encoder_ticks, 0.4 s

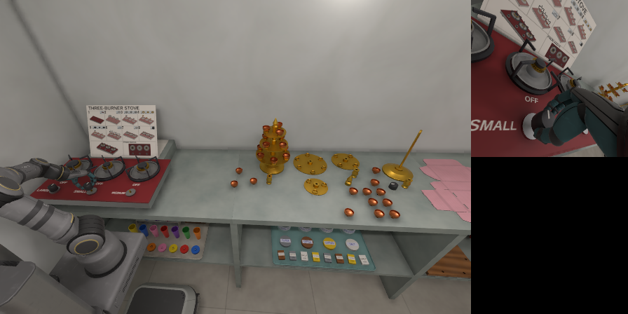R joints 55 -25 100 115 -14 56 92, 350 232 985, 0 0 -100, 80 -60 0, 29, tips 13 17 104, 18 59 105, 4 59 105. Torso joints 533. Base. Camera -296 -562 1678, 78 9 -61, 8 -100 -4
2679,1761,3190,3359,1886,2688,3090,29,13,17,104,18,59,105,4,59,105,533,0,0,2048

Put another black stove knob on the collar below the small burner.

2681,1760,3190,3364,1886,2682,3090,14,15,35,100,17,47,102,4,53,103,533,0,0,2048
